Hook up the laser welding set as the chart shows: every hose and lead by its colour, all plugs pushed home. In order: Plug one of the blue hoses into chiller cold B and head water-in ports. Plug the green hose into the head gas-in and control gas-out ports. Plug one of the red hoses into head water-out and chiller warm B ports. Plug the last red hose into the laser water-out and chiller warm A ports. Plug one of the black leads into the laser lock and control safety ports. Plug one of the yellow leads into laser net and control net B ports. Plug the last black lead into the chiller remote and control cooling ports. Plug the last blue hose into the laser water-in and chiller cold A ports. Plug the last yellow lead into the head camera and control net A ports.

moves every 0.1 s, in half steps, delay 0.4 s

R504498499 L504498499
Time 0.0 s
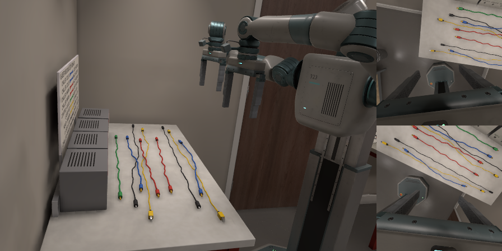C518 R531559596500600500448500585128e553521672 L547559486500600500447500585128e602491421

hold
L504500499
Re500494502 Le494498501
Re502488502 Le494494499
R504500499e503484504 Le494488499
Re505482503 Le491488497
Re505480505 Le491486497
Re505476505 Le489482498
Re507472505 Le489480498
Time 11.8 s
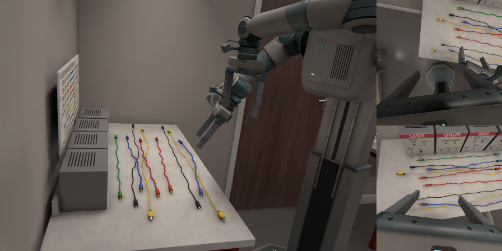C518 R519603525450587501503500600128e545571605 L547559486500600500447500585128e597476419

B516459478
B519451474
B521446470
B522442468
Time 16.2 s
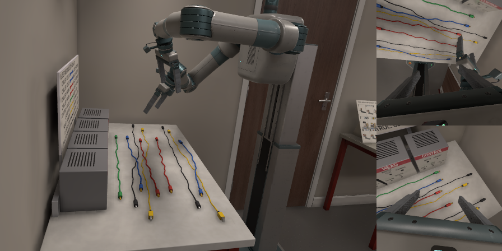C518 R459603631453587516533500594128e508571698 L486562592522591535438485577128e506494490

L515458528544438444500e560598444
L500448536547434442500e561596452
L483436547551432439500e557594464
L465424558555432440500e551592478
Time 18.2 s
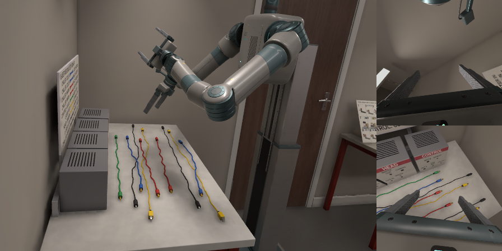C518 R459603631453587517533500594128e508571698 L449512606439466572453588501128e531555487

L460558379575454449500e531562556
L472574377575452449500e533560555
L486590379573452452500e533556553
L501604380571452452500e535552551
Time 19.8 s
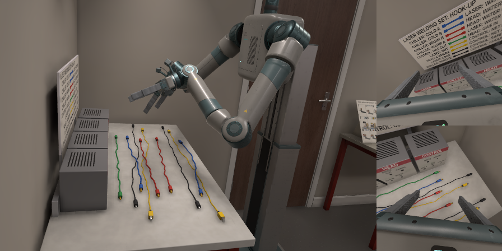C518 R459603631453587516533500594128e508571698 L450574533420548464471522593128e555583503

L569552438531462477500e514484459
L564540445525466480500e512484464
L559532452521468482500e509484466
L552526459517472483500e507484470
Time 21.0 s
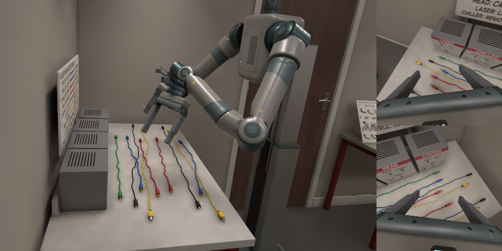C518 R459603631453587517533500594128e508571698 L477598507464586463428500570128e562577486

hold
hold
hold
hold
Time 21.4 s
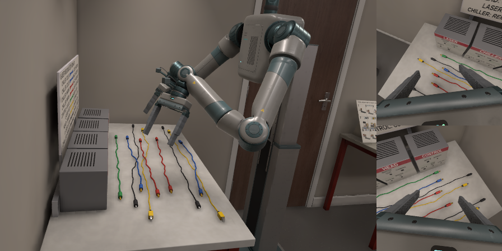C518 R459603631453587517533500594128e508571698 L479598506466587463427500568128e563577485

L502496502e493490493
Le492490491
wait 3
R476508502 L487512496
R446520505 L468528491
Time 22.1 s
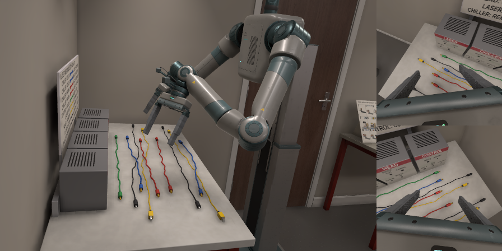C518 R459603631453587517533500594128e508571698 L479598506466586463427500568128e562576484

R412532508 L449548486
R392540509 L437558484
R380544509e472480490 L430564483500500500500
R382544509e469480487 L430562483500500500500
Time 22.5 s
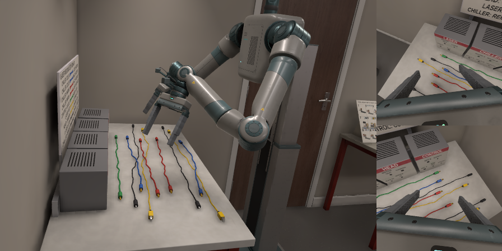C518 R456604631453587517533500594128e507571698 L477600505466586463427500568128e562576484

R398536508 L441554485
R420528507 L454542489
R452516504 L473524494
L487510496
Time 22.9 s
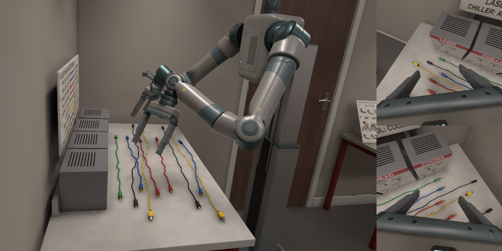C518 R437612632454587517534499594128e503568697 L466610502467587463426500568128e559576487

hold
hold
hold
hold
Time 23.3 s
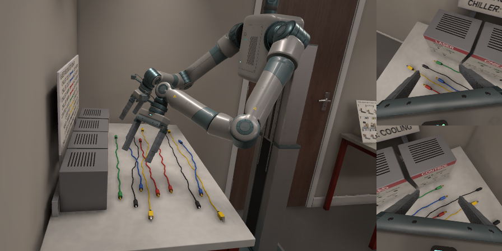C518 R427615633453587517534500594128e501567695 L460615501467587463426500568128e556577489

hold
R501504504500510500460 L504504501500490500460
R501512508500522500460 L509512505500480500460
R502520510500534500460 L511520508500468500460
R500526514500542502460 L513526508500460500460
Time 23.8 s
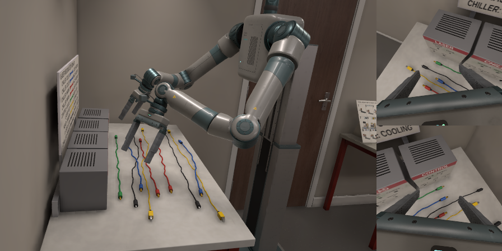C518 R427615633453587517533500594128e501567695 L459615501466587463426500568128e556577489

R500528514500548502460 L513528508500456500460e476514551
R501528516500550502466 L515530508500456500472e476512551
R503528516500550500500 L516530510500456500500e476512551
R505528515500550500500 L516530510500456500500e476512554
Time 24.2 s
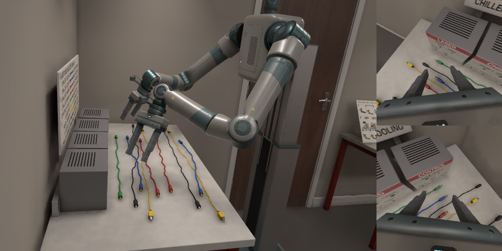C518 R427618634456587523547500588055e501569690 L460618502472587459417500556048e554579494

R503530516500548500500 L516530510498454500500e474510555
R504530513500548500500 L516530512498454500500
R502530514500548500500 L516530512498454500500
R504530513502550502500 L516530512500456500500
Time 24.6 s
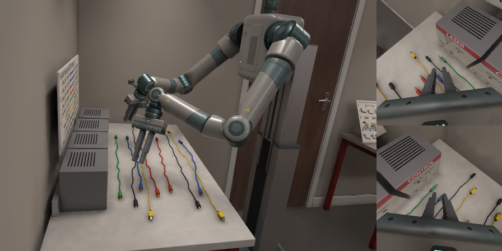C518 R426624637464587535570500571021e501572682 L463624503483587454406500534020e551581502

R504536512500550502500 L516536510500456500500
R504544510500548502500e489498443 L514544510500458500500
R505550507500540500500 L511552506500462500500
R505552505500530500500 L509552505500470500500
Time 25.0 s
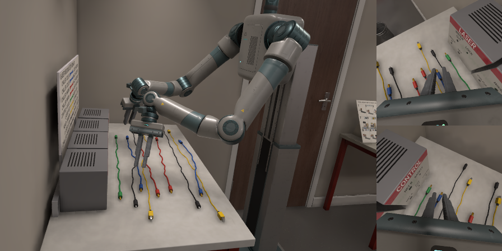C518 R426629639476587543587500549021e501574673 L465629505496587450400500509020e548583511

R504538501500518500500 L504538501
L504520501
hold
hold
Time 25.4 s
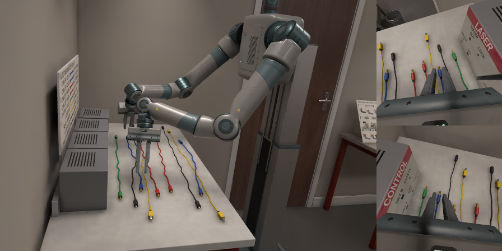C518 R427637641487587548596500527021e500574665 L466637506507587451401501487020e544583519

L502498500500500502500
hold
hold
hold
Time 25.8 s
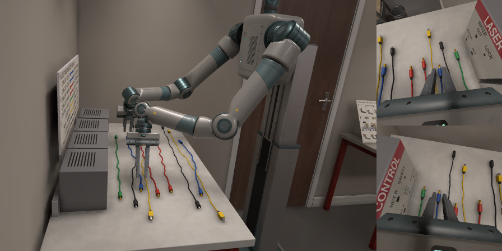C518 R427640641488587549597500523021e500574663 L467640506509587451401501483020e544583520

hold
R502512502500502500500 L502512500
R502526502 L500526500
R502538500 L500540500
R504542499 L500542498
R504542499 L502542498
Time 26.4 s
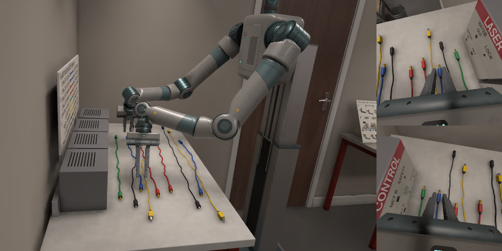C518 R427640641488587548597500523021e500574663 L467640506508587451401500483020e544583520

R504536501 L504536499
R502524500 L504524501
L502512502
hold
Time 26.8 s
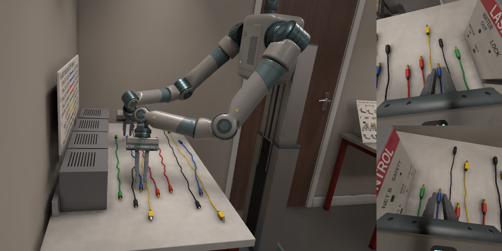C518 R427647641489587549597500523021e501575660 L466647506509587451401500483020e544583522

hold
hold
R502498502500500500479 L502498500500502500480
hold
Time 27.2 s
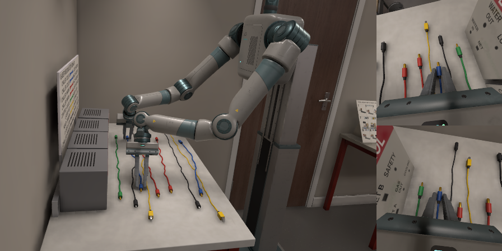C518 R427650641489587549597500523021e501575659 L466650506509587451401500483020e544584522

hold
hold
hold
hold
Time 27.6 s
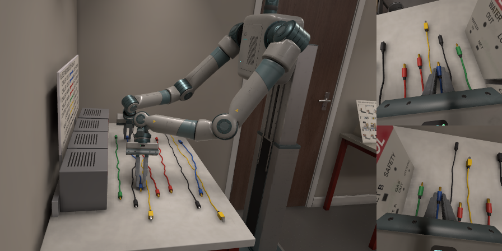C518 R427650641489587549597500523014e501575659 L466650506508587451401500484014e544584522

hold
R503466495500496502500 L501468504500504500500e496494488
R505434493500490502500 L501436508500510500500e499494480
R506400489500484500500 L500400510500514500500e499492472
R508380485500478500500 L500380514500520500500e497490470
R506376477502472500500 L495376521500526500500e492488473
R506386465502464500500 L488386526498534498500e486484474
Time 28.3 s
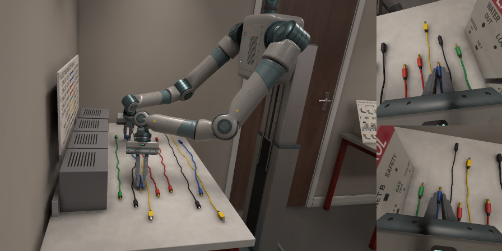C518 R427646640487587548597500525014e501576661 L466646506507587451401500486014e545584521

R505414455502458498500 L479414530498538498500
R503442447502454498500 L471440533500542498500
R503462443502454498500e487486506 L467462536500544500500
R502470439500452500500 L468470538500544500500
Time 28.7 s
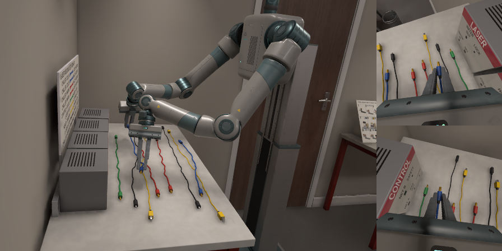C518 R428628637480587546592501539014e500574668 L465628509500587450400499500014e545583516

R502474437500452500500 L466474540500544500500
R504476437500452500500 L466476540500546500500
R504480437500452500500 L466480540500546500500
R502484437500452500500 L466484540502546500500
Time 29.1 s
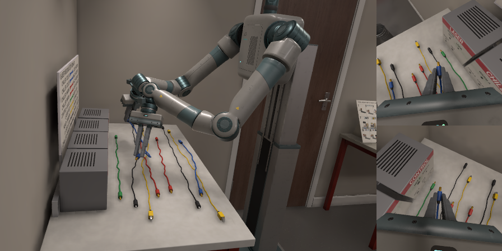C518 R428620628469586540579500561014e498572670 L460620515488586451403500524014e544581513

R500488437498452500500 L466488540502544502500
R500492437500452500500 L466492540502544502500
R500498435500452498500e487486504 L466498542500546502500e491488481
R500502435500452500500 L466502542500546500500
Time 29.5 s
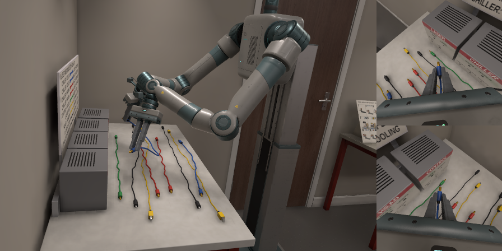C518 R428617618459586530560500580014e497571670 L454617521477586456412501548014e542579511

R498506436498452500500 L466506542500546500500
R497508434498452500500 L468510542502546500500
R497510434498450500500 L468510542500546500500
R498512436500452500500 L468512540500544502500
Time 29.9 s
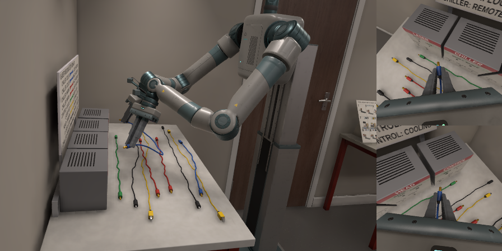C518 R427616607453586519536499593014e496569671 L448616528466586463427500568014e541578509

R498524438500452500500 L468522540500544502500
R495538442500454500500 L469536535502542502500
R495558454498460498500 L476558526502536500500
R491574471498468500500e506506497 L480576515502530500500e505500495
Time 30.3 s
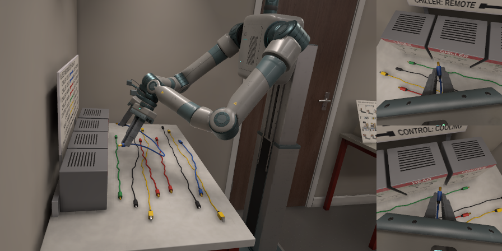C518 R427618597450586505509500600014e494568671 L443618534458587473446501584014e540576506

R492586485498476500500e510510496 L485586507500522500500e508504501
R493588493500482500500e511512494 L488588502500518502500e507506505
R493582497500486500500e511514490 L492582499500514502500
R495570497500490500500e510512488 L496568499500510502500
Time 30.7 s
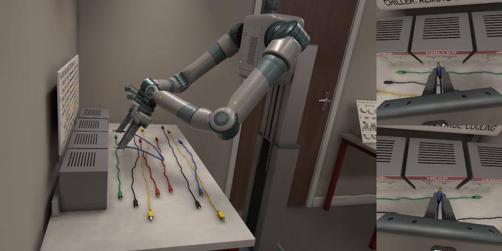C518 R425626589450587494486500599014e495568670 L438627539453587483465500594014e541576505

R498544498 L498544498500508500500
R500522500498496500500 L500522500500504500500
hold
hold
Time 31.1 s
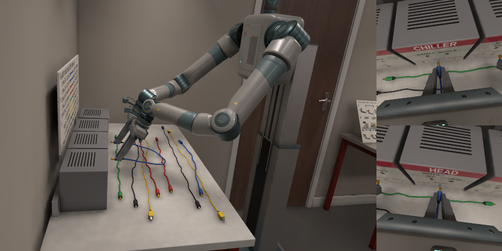C518 R424640588451587489477500597014e496571670 L436640539452587487474500596014e542577506

hold
hold
hold
hold
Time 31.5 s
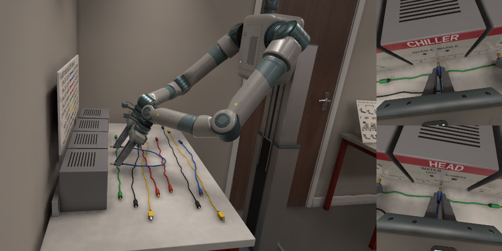C518 R423643587451587488476500597014e497571670 L435643539452587488475500597014e543578506

hold
R493498497 L494498499
R483498497 L487498496
R477496494 L479498493
R475496494 L477496494
R475496494 L475496494
R477496496 L477494494
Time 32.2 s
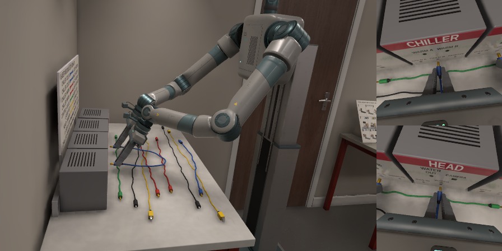C518 R422644587452587487476500597014e497571669 L435644539452587488475500597014e542577507

R475496494500500502500 L476496492
R477496494 L474496492
R477496494 L479496493
R475496494 L479496493
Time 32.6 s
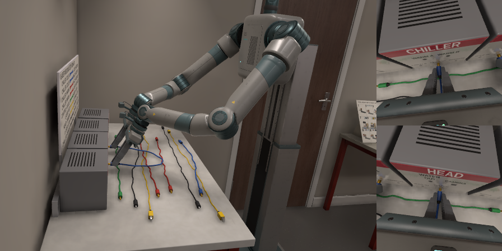C518 R419643586452587488475500597014e495570666 L431644538452587488476500597014e539576508

L479496493
hold
hold
hold
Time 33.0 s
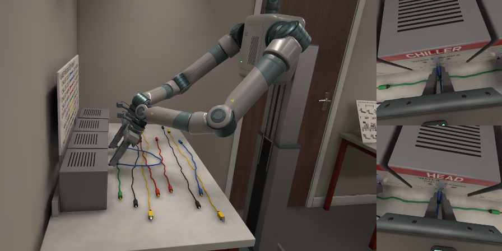C518 R418643586453587488476500597014e494569664 L430643538453588488476500597014e537575509

R496496499 L498496498
R504498501 L506496499
R506498501
L506496499
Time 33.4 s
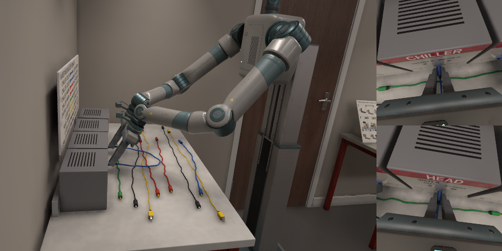C518 R417643586453587488476500597014e494569664 L429644538453587488476500597014e536574510

L506496499
R504496501
hold
hold
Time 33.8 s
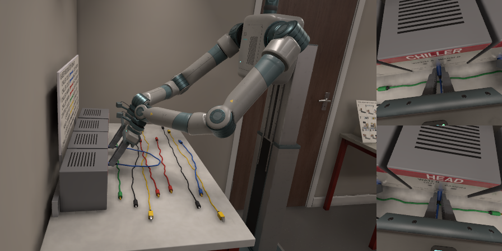C518 R417644586452587488476500597014e495569665 L429644538452587488476500597014e538575509

R504496501500500500510 L504496499500500500510
R502496500500500500507 L504496499500500500506
hold
hold
hold
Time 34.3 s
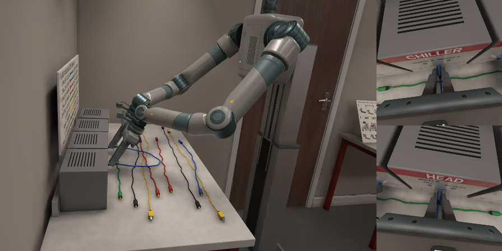C518 R417644586451587488476500597014e495570665 L429644538452587488476500597014e538575509

hold
R502498502
hold
hold
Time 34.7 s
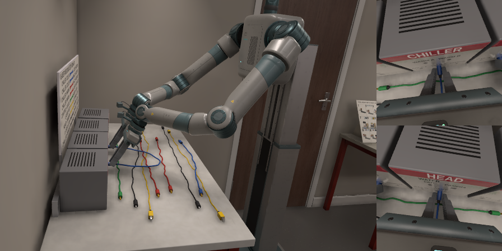C518 R417643586451587488476500597021e495569665 L429643538452587488476500597020e538575508

hold
hold
hold
hold
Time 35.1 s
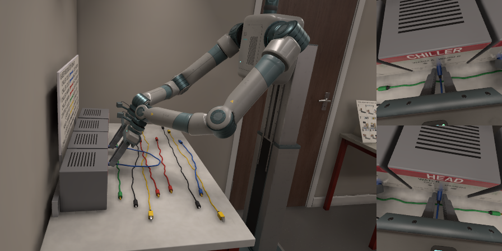C518 R417643586451587488476500597021e495569665 L429643538452587488476500597020e538575508

R502498502
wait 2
R517470505500508500500 L519470503500492500500
R531442513500516500500 L535442502500484500500
R539422530500528500500e500496524 L551424492500470500500
R540424546500538500500e502498524 L559424476498460500500
R530436562500546500500 L556438460498454500500
R522452571500550500500 L550452447500450500500e510506496
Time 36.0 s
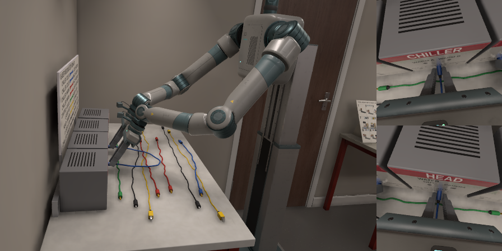C518 R418642586451587489477500597021e495570667 L430642538452587487474500597020e539576508

R514462575502552500500 L547462440500448500500e508504497
R513468577502552500500 L547468438500448500500
R513470577502552500500 L546470436498448500500
R513472577500552500500 L546472436498448500500
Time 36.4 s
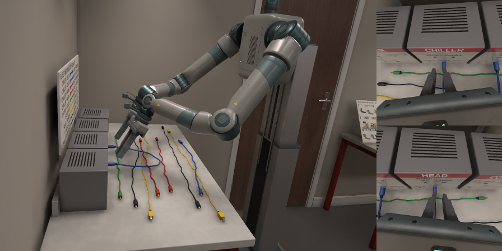C518 R424630594450587498498501600021e496570671 L439630534455587477454500589020e543577506

R508478576500552502500 L542478436498448500500
R504486574502552502500 L538486437500448500500
R500496573502552500500 L532496436500448500500
R495504572502552500500e498500490 L528504433500448498500
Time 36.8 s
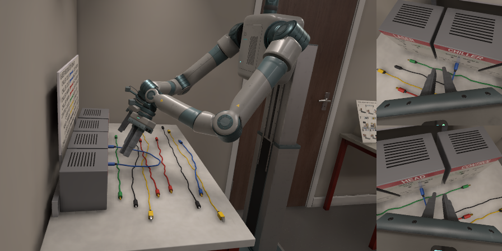C518 R426625606452587513526500597021e498571673 L446625524464587466431500572020e544579506

R489512571500552500500e496498488 L524512433500448498500
R485518567500552502500e493498485 L519518432498448500500
R485522567500550500500e494498479 L517522432498450500500
R484524565500550500500e494498477 L517526432498450500500
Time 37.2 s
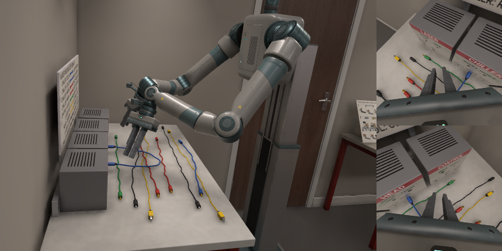C518 R426623618458587526553500585021e499572673 L452623513475587457413499549020e545579507

R482526566500550500500e492494475 L515526433500450500500
R482528564501550504500e490494475 L514528435500450502500
R478532552496548511500 L507532444500452510500
R476536538493544517500 L499536456499456518500
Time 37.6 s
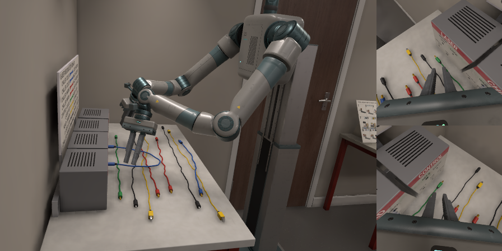C518 R423627629467587537575500566021e498572671 L455627502489587451403500522020e542579509

R473538521488538528500 L489538471496462527500
R473538506487530534500 L483538481495470533500
R475532498489522534500 L480532489493476532500e508510513
R479524495492516528500 L483524493494484527500
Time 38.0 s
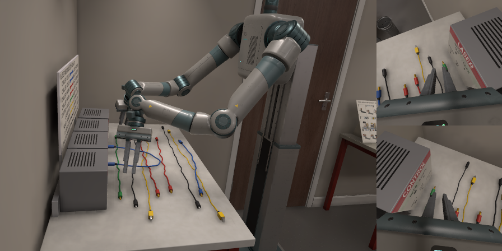C518 R420632639476587544590503543021e498572668 L456632492501587450400498494020e540577511

R487514496495510519500 L489514496495490517500
R494506499
hold
hold
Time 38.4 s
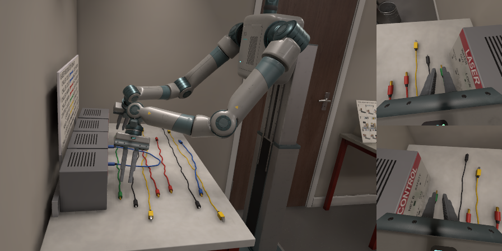C518 R415638640469585543594521526021e501575666 L453638489496585448404481477020e541579514

L502498502
hold
hold
R498510498 L498510500502502500500
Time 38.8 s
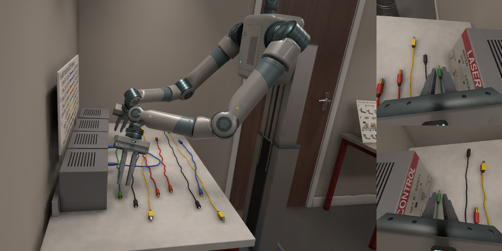C518 R414640640466583543594527523021e502576666 L452640488493584446406476475020e542580514

R496524499502498498500 L494524503502502498500
R493534497 L492534501502504498500
R491538495 L492538501
R493536495 L492538501
R495532497 L494532501
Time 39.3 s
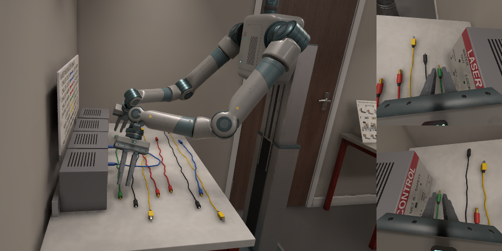C518 R413641640466583543594527523021e502576665 L452641489493584446406476475020e541580514

R498520498 L498522500
R500510500 L500510500500500500500
hold
hold
